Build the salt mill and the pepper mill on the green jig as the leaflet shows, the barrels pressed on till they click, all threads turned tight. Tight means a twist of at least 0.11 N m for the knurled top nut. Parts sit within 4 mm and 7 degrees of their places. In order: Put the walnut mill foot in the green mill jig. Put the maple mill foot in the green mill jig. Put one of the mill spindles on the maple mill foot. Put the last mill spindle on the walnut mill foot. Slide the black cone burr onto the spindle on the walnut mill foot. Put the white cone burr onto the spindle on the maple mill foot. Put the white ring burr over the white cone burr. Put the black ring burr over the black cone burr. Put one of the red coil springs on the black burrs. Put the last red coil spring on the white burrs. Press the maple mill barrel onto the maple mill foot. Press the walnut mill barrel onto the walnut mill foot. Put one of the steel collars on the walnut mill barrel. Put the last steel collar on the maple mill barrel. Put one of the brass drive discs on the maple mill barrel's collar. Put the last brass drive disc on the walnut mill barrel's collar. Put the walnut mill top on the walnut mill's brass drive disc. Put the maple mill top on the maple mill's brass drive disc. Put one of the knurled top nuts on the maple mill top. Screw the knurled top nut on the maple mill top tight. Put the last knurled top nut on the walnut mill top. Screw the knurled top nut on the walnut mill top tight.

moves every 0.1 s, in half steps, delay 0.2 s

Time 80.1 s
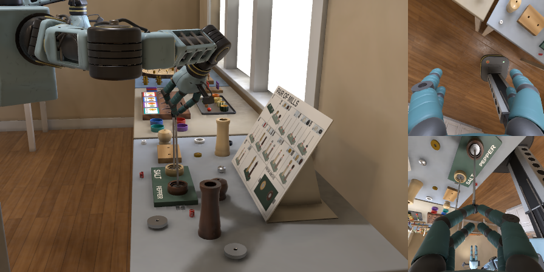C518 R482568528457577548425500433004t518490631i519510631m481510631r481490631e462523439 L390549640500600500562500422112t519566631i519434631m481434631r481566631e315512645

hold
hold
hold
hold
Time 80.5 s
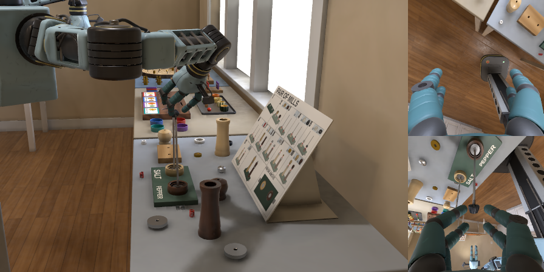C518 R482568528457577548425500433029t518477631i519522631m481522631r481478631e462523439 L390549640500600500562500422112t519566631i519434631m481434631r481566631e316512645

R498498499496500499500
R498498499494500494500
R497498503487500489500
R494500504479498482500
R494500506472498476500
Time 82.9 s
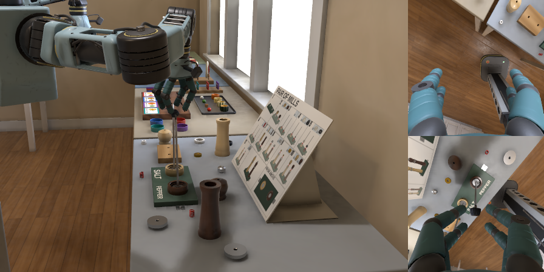C518 R481568531491599510426500433032t518476631i519524631m481524631r481476631e473525451 L390549640500600500562500422112t519566631i519434631m481434631r481566631e315512645

R496502501499500497500
R495504502495500496500
R492508506492500493500
R490510509489500490500
R490514511487500489500
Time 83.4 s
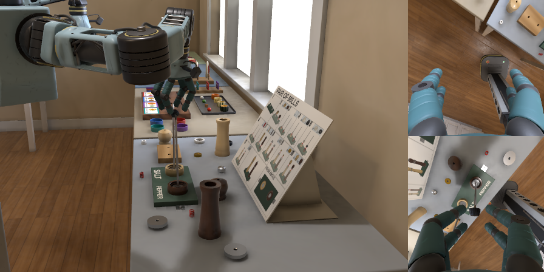C518 R480569531492599509426500433032t518476631i519524631m481524631r481476631e473526451 L390549640500600500562500422112t519566631i519434631m481434631r481566631e315512645

R487514513486500487500
R487514513486500487500
R487514513486500487500
R490510509489500490500
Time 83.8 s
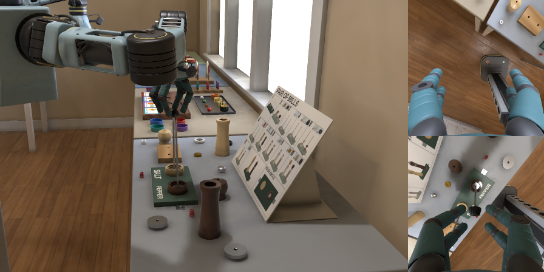C518 R479571533498600501426500433032t518476631i519524631m481524631r481476631e476527455 L390549640500600500562500422112t519566631i519434631m481434631r481566631e315512645

R492508506492500491500
R495504502496500494500
R496502501
hold
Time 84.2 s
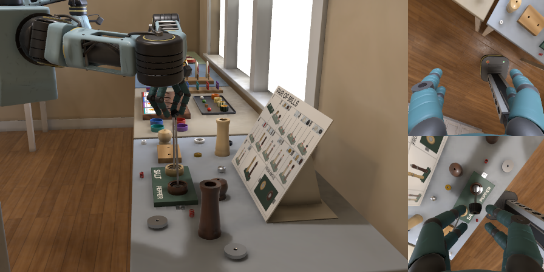C518 R478573534504600495426500433032t518476631i519524631m481524631r481476631e479528461 L390549641500600500562500422112t519566631i519434631m481434631r481566631e315512645

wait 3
R501498498
hold
R503498499
hold
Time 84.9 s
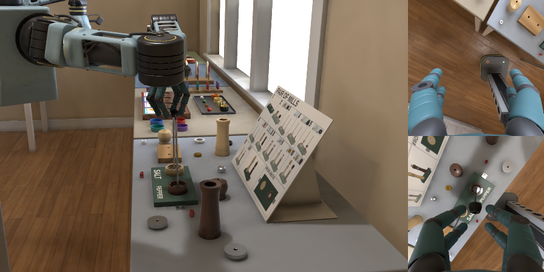C518 R478573534505600495426500433032t518476631i519524631m481524631r481476631e479529462 L390549640500600500562500422112t519566631i519434631m481434631r481566631e315512645

hold
hold
hold
Rt500512500i500488500m500489500r500512500
Rm500488500
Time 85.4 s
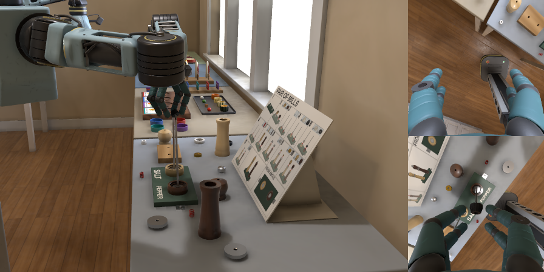C518 R478573535505600495426500433032t518476631i519524631m481524631r481476631e479529462 L390549640500600500562500422112t519566631i519434631m481434631r481566631e315512645

Rt500508500i500492500m500492500r500508500
Rt500502498i500495497m500496498r500504498
Rt500504497i500490495m500495497r500505497
hold
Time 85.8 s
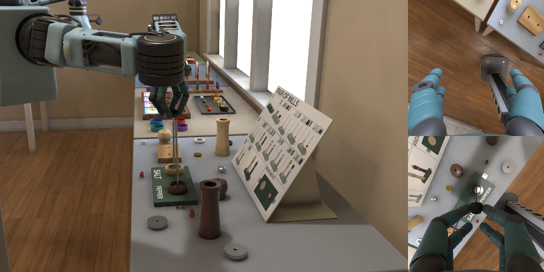C518 R478573534505600495426500433018t518484632i519518632m481514631r481486631e479529462 L390549640500600500562500422112t519566631i519434631m481434631r481566631e315512645

Rt500507498i500489497m500494498r500506498
Rt500508498
hold
hold
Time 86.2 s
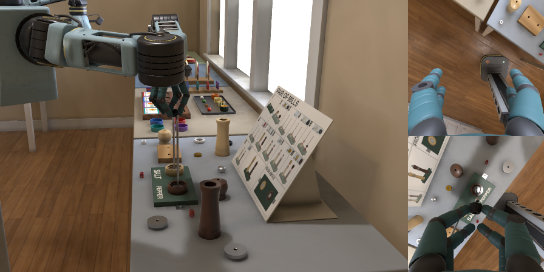C518 R478573535505600495426500433016t518484630i519516631m481509628r481491628e479529462 L390549640500600500562500422112t519566631i519434631m481434631r481566631e315512645

Rt500506498i500488496
hold
hold
hold
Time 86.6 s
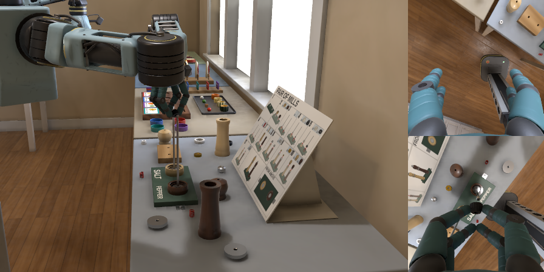C518 R478573534505600495426500433016t518485631i519517631m481508628r481493628e479529462 L390549640500600500562500422112t519566631i519434631m481434631r481566631e315512645

hold
hold
hold
R499496497501500503500
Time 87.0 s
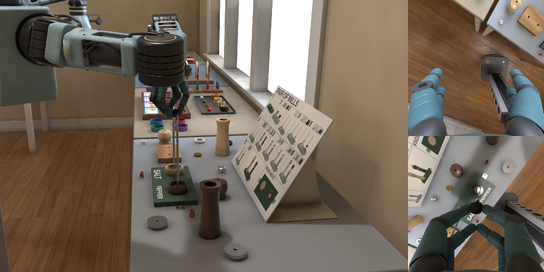C518 R478573534505600495426500433016t518485631i519517631m481508628r481493628e479529462 L390549640500600500562500422112t519566631i519434631m481434631r481566631e315512645

R499492497504500506500
R499486497511500510500
R499482496516500514500
R501480492523500519500
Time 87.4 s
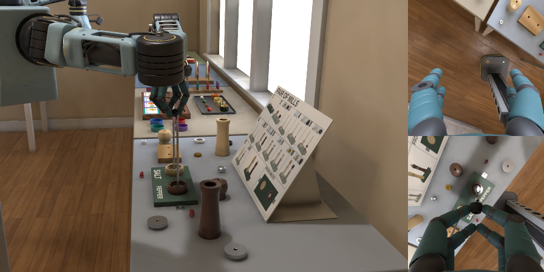C518 R478573534503600496426500433016t518485631i519517631m481508628r481493628e479529461 L390549640500600500562500422112t519566631i519434631m481434631r481566631e315512645

R504480489528500524500
R505482487531500527500
R507482486534500531500
R510484484534502531500
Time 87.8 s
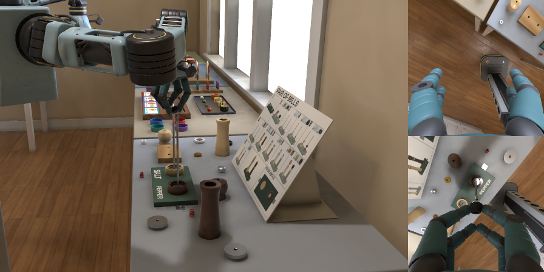C518 R478570534492599508426500433016t518485631i519517631m481508628r481493628e476527455 L390549640500600500562500422112t519566631i519434631m481434631r481566631e315512645

R510486484536502531500
R510490484536502529500
R510494484536500529500
R512498485536500529500
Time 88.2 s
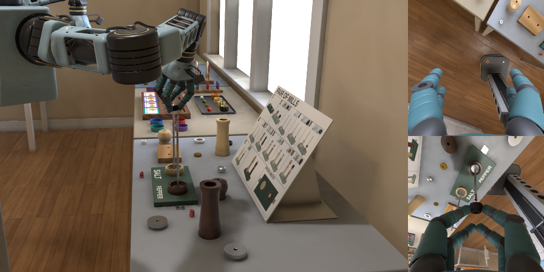C518 R479567532475593527425499433016t518485631i519517631m481508628r481493628e469525446 L390549640500600500562500422112t519566631i519434631m481434631r481566631e315512645

R512500485535500529500
R510500489528502524500
R508500490521502518500
hold
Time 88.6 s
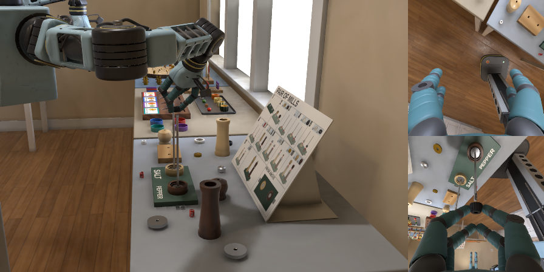C518 R481567530460580544426500433016t518485631i519517631m481508628r481493628e464523441 L390549640500600500562500422112t519566631i519434631m481434631r481566631e315512645

hold
hold
hold
hold
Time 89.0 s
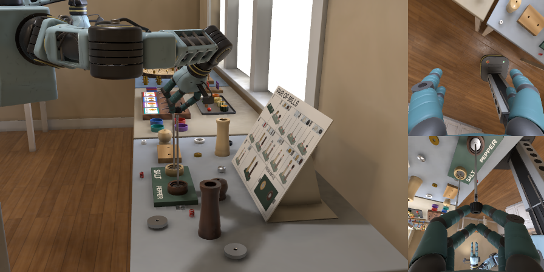C518 R482567529456574550425500434016t518485631i519517631m481508628r481493628e462522439 L390549640500600500562500422112t519566631i519434631m481434631r481566631e315512645

R498500499
R496504501
R496506501
R496508501502500501500
hold
R498506499
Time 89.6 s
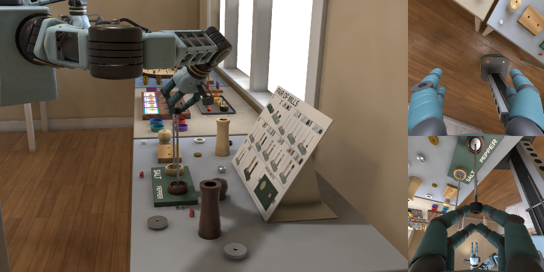C518 R481567530456574550425500434016t518485631i519517631m481508628r481493628e462522439 L390549640500600500562500422112t519566631i519434631m481434631r481566631e316512645

R498506499500500500500
R498506499
R498506499
R498508499
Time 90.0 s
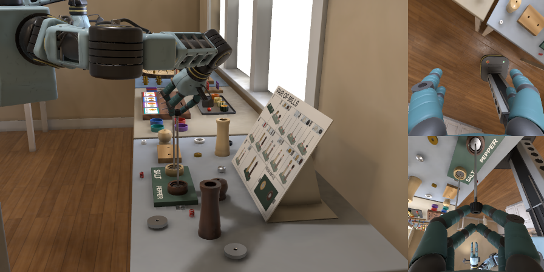C518 R481569530455574550425500434016t518485631i519517631m481508628r481493628e462522439 L390549640500600500562500422112t519566631i519434631m481434631r481566631e315512645

R498510499
R498512499
R496510499
hold
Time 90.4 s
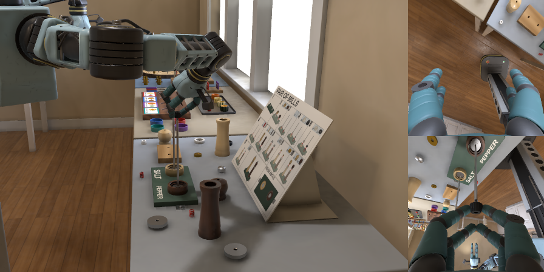C518 R481570530455574550425500434016t518485631i519517631m481508628r481493628e462523439 L390549640500600500562500422112t519566631i519434631m481434631r481566631e315512645

hold
R499500497
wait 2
R498512499
R498526499
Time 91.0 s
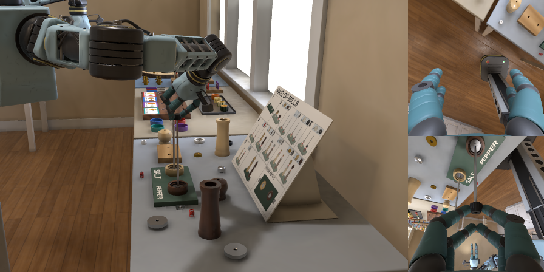C518 R481571530455574550425500433016t518485631i519517631m481508628r481493628e462523439 L390549640500600500562500422112t519566631i519434631m481434631r481566631e315512645

R498552499
R498572499
R498588499
R496594499t500505499i500487495
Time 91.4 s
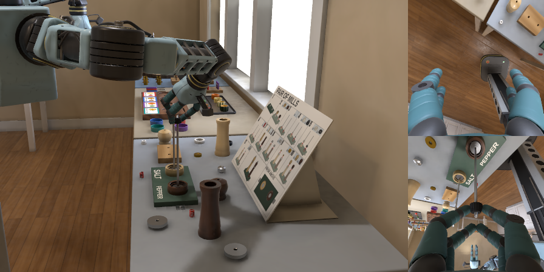C518 R481575530455574550425500434016t518485631i519517631m481508628r481493628e463523440 L390549640500600500562500422112t519566631i519434631m481434631r481566631e315512645

R497598497
R497598497
R499598497
R499596497
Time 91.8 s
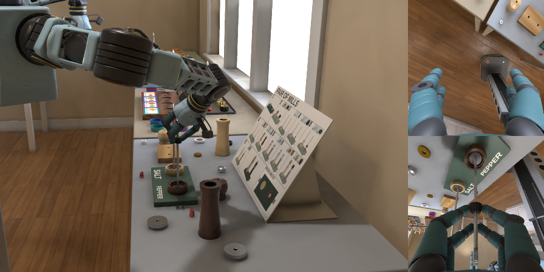C518 R481590530455574550425500433016t518484631i519516631m481508628r481493628e465526442 L390549640500600500562500422112t519566631i519434631m481434631r481566631e315512645

R498596499
R497592497t500507498i500489496
R497578497
R497560497e514516520
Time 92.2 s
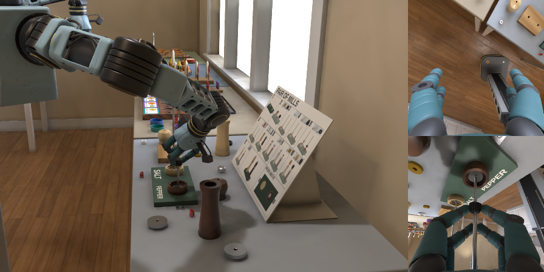C518 R481606530455573550426500433016t518483631i519515631m481508628r481493628e468531445 L390549640500600500562500422112t519566631i519434631m481434631r481566631e315512645

R498540499e511510517
R500524500
R498512499
hold
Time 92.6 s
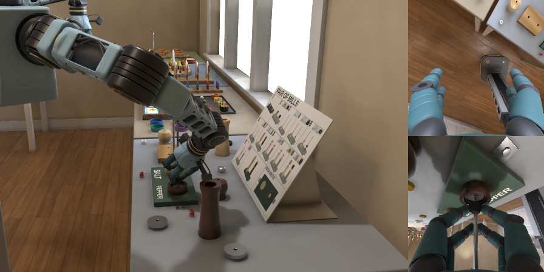C518 R481617530455574550425500433016t518483631i519515631m481508628r481493628e470535449 L390549640500600500562500422112t519566631i519434631m481434631r481566631e315512645

hold
hold
hold
hold
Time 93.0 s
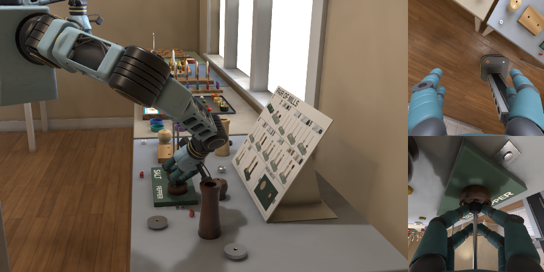C518 R481619530455574550425500433016t518483631i519515631m481508628r481493628e471535449 L390549640500600500562500422112t519566631i519434631m481434631r481566631e315512645

hold
R500498500
hold
hold
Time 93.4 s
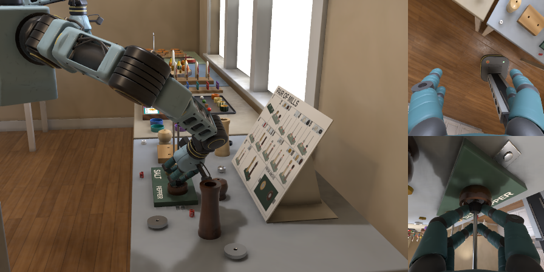C518 R481619530455574550425500434016t518483631i519516631m481508628r481493628e471535449 L390549640500600500562500422112t519566631i519434631m481434631r481566631e315512645

hold
R498498499
Rt500506498i500491497
Rt500502499i500497499
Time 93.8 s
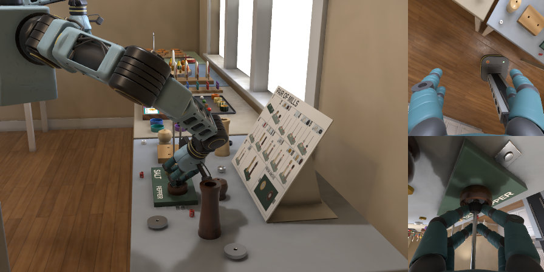C518 R481619530455574550425500434016t518483631i519516631m481508628r481493628e471535449 L390549640500600500562500422112t519566631i519434631m481434631r481566631e315512645

Rt500499500i500501500m500501500r500499500
Rt500497500i500503500m500503500r500497500
Rt500495500i500505500m500505500r500495500
Ri500503500
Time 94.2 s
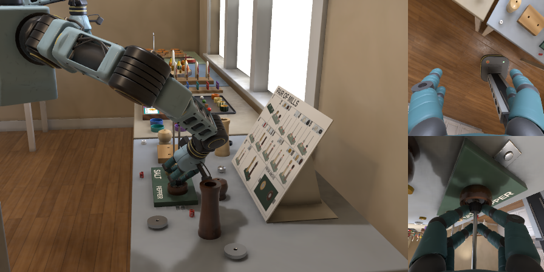C518 R481619530455574550425500434018t518482631i519517631m481508628r481492628e471535449 L390549640500600500562500422112t519566631i519434631m481434631r481566631e315512645

Rm500505501r500495501
Ri500503500
Rt500497500
R501494498m500501500r500499500
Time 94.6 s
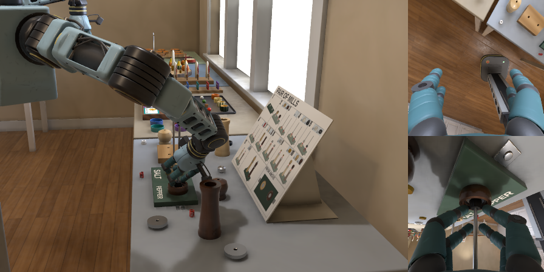C518 R481619530455574550425500434022t518480631i519519631m481513628r481487628e471535449 L390549640500600500562500422112t519566631i519434631m481434631r481566631e315512645

R504488495t500496501i500504501
R512478485
R519472475t500500501i500500501m500502501r500498501
R530470462t500502500i500499500m500504502r500496502
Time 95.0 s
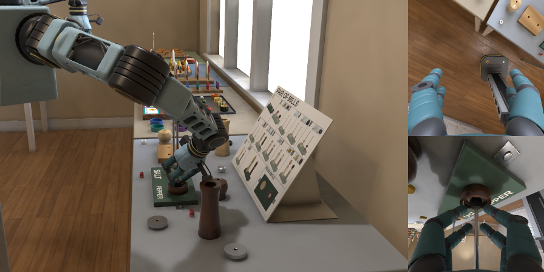C518 R482618529455574550425500434028t518477631i519521631m481515629r481486629e471535449 L390549640500600500562500422112t519566631i519434631m481434631r481566631e315512645

R538472452m500505502r500495502
R536478455r500495501
R529484464m500503501r500496501
R519490477
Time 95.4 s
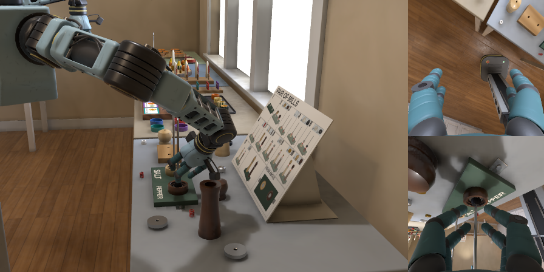C518 R487613523455574550425500434027t518478632i519521631m481518630r481482630e469532447 L390549640500600500562500422112t519566631i519434631m481434631r481566631e315512645

hold
Rm500501500
hold
R498500499
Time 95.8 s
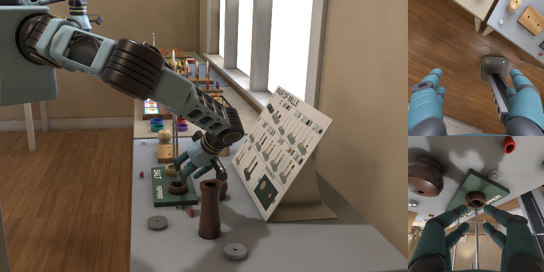C518 R490612520455574550425500434027t518478632i519521631m481520631r481479631e468531446 L390549640500600500562500422112t519566631i519434631m481434631r481566631e315512645

hold
hold
hold
hold
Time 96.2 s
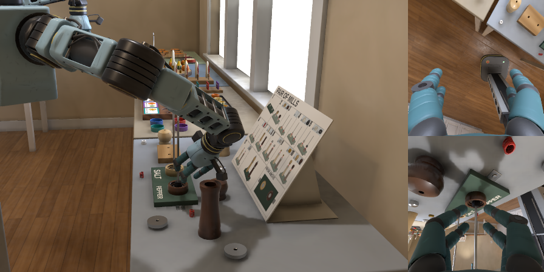C518 R490612520455574550425500434027t518478632i519521631m481521631r481479631e468531446 L390549640500600500562500422112t519566631i519434631m481434631r481566631e315512645

R497500501
hold
R498500499
hold
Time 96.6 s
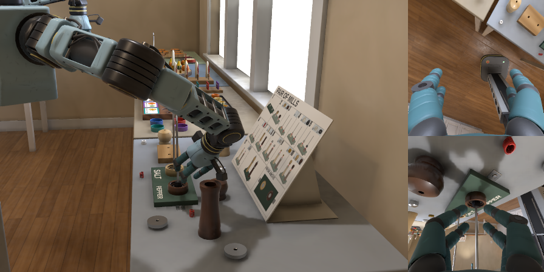C518 R490612520455574550425500434027t518478632i519521631m481521631r481479631e468531446 L390549640500600500562500422112t519566631i519434631m481434631r481566631e315512645

hold
hold
hold
hold
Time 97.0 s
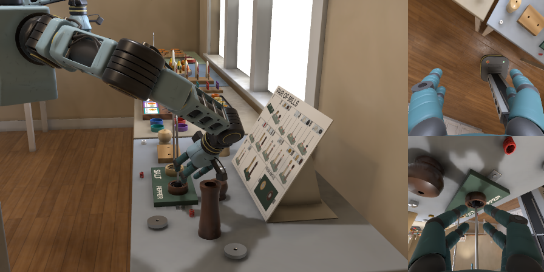C518 R490612520455574550425500434027t518478632i519521631m481521631r481479631e468531446 L390549640500600500562500422112t519566631i519434631m481434631r481566631e315512645

hold
hold
hold
hold
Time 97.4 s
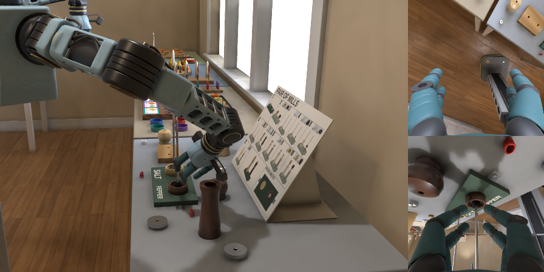C518 R490612520455574550425500434027t518478632i519521631m481521631r481479631e468531446 L390549640500600500562500422112t519566631i519434631m481434631r481566631e315512645

hold
L501506498499494502500t500493500i500507500m500507500r500493500
L506516496497488503500t500488500i500512500m500512500r500488500
L514536490494472504500t500488500i500512500m500512500r500488500
L524554487491456508500t500489500i500511500m500511500r500489500
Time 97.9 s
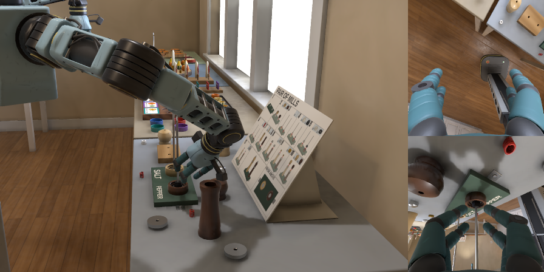C518 R490612520455574550425500434027t518478632i519521631m481521631r481479631e468531446 L390549640500600500563500422112t519564631i519435631m481435631r481565631e316511645

L532574481488440511500t500489500i500511500m500511500r500489500
L539586479485430512500t500489500i500511500m500511500r500489500
L541592478482424511500t500489500i500511500m500511500r500489500
L541596478480422508500t500489500i500511500m500511500r500489500
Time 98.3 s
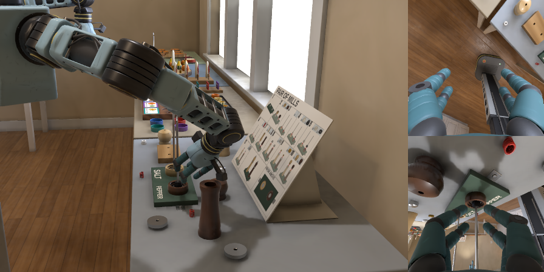C518 R490612520455574550425500434027t518478632i519521631m481521631r481479631e468531446 L394559638495600494581500441079t519547631i519451631m481451631r481549631e322510647

L539596478479422506500t500489500i500511500m500511500r500489500e538508511
L539598478480422502500t500488500i500511500m500511500r500489500
L539596478481422500500t500488500i500512500m500512500r500488500
L540598476480420497500t500494500i500511500m500511500r500488500e520536509
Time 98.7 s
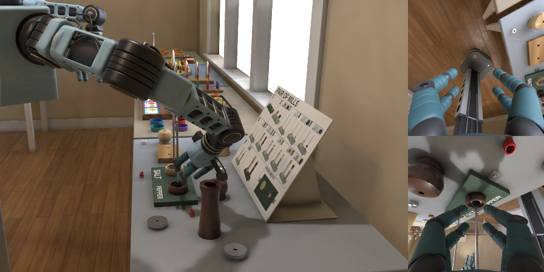C518 R490612520455574550425500434027t518478632i519521631m481521631r481479631e468531446 L401572635495598482597501475056t519535631i519462632m481462632r481538631e327511649

L540596476479420495500t500495500i500506500m500506500r500494500
L538596475479420493500t500498499i500503499m500503499r500498499
L538596477480422491500t500493498i500509497m500509497r500492497
L539596479480422489500t500499500i500502500m500502500r500498500e502548505
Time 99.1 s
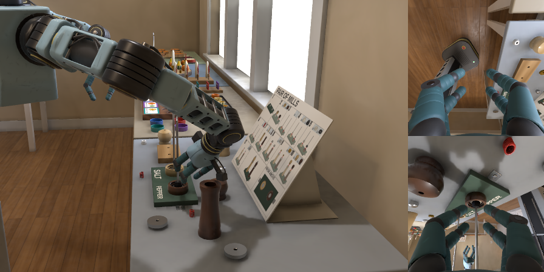C518 R490612520455574550425500434027t518478632i519521631m481521631r481479631e468531446 L408588631505596471598501519034t519525631i519474632m481474632r481525632e331515651

L544586483482420485500
L551574494482420483500i500498501m500498501
L563552509485420482500
L574532525486420480500t500501500
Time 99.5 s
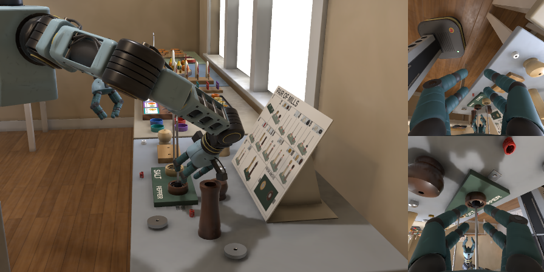C518 R490612520455574550425500434027t518478632i519521631m481521631r481479631e468531446 L416605627526591467578501563028t519522631i519477631m481477631r481523631e333524651

L583516537488422479500
L589506543491422478500e537518502
L591504544493424477500e540526501
L587504543495426477500
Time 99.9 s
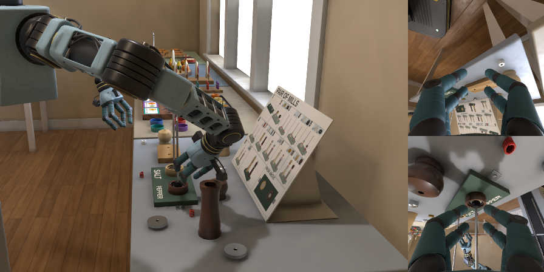C518 R490612520455574550425500434027t518478632i519521631m481521631r481479631e468531446 L427611631545586475548501588030t519523631i519477631m481477631r481523631e336526652

L572512535498438480500
L554520527500452483500
L534522518
L518518510501484492500
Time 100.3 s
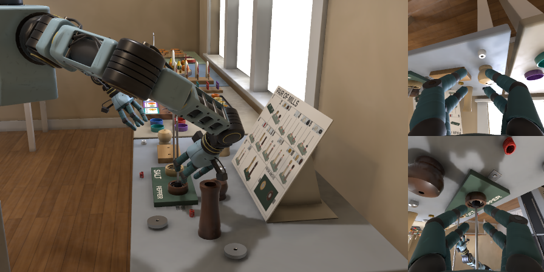C518 R490612520455574550425500434027t518478632i519521631m481521631r481479631e468531446 L442613638561579496506500600030t519523631i519477631m481477631r481523631e343533652

L507512504
hold
hold
hold
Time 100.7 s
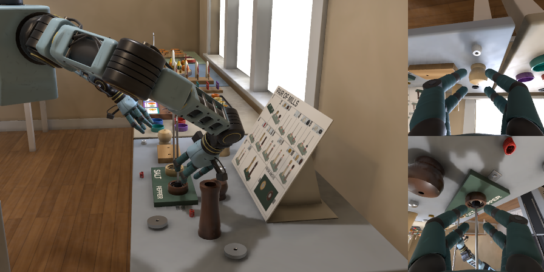C518 R490612520455574550425500434027t518478632i519521631m481521631r481479631e468531446 L446616640564577502497500600030t519523631i519477631m481477631r481523631e345536651

hold
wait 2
L495500502
hold
hold
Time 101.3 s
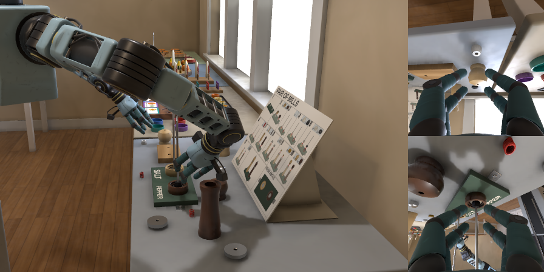C518 R490612520455574550425500434027t518478632i519521631m481521631r481479631e468531446 L446616640564577502496500600030t519523631i519477631m481477631r481523631e345537651

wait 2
L498504499
L498512499
L498526499
L498536499
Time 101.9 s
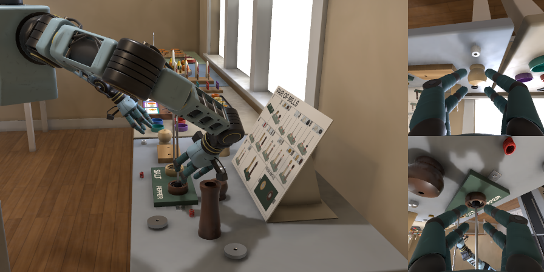C518 R490612520455574550425500434027t518478632i519521631m481521631r481479631e468531446 L446617641564577502496500600030t519523631i519477631m481477631r481523631e344537651

L498544499e518520496
L496544499
L496538499
L496528499
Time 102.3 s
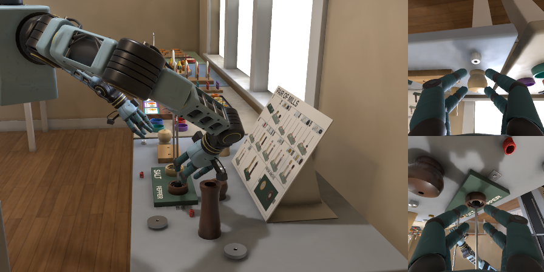C518 R490612520455574550425500434027t518478632i519521631m481521631r481479631e468531446 L446623641564576502497500600030t519523631i519477631m481477631r481523631e347540650

L498516499
hold
hold
hold
